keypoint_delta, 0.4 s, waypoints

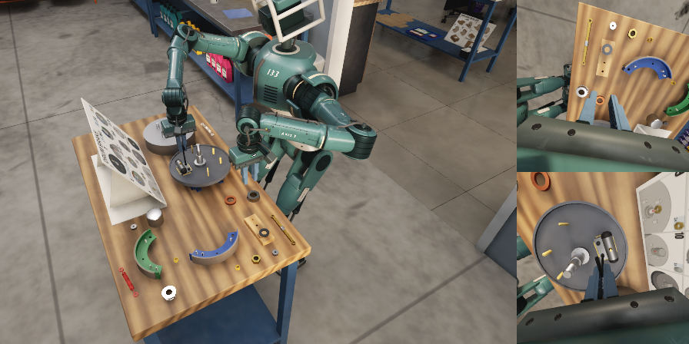R -272 810 1040, 1 100 0, -91 1 -42, 4. L -22 740 803, 0 100 1, -86 1 -51, 22. Base. Camera 947, 0 67 75, 100 -1 0

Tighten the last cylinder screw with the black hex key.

R500495499485500508511500493 L500500500 B500500500
